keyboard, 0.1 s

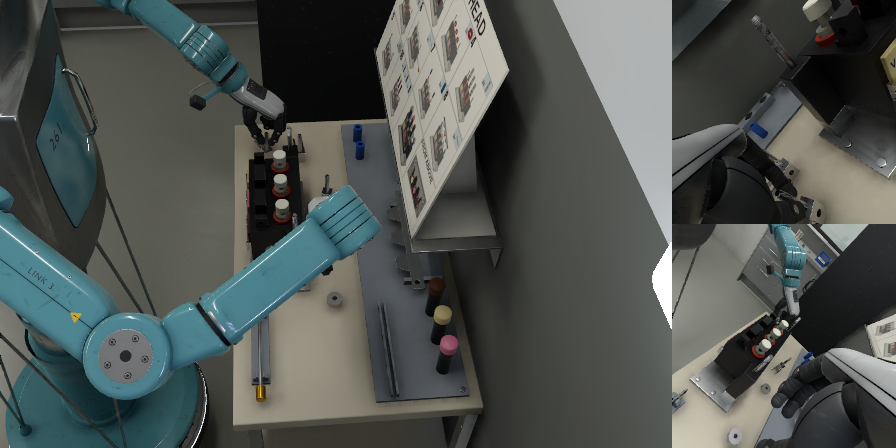R -2 856 654, 0 100 0, -8 0 100, 32, tips 15 23 124, 24 70 125, 7 71 125. L -120 1022 1067, 0 100 1, -99 0 11, 0, tips 16 -37 124, 16 -56 125, 6 -43 72. Base. Camera 1075, 1 77 64, 100 -2 0

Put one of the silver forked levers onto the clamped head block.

L> r5 middle 0 0 -2
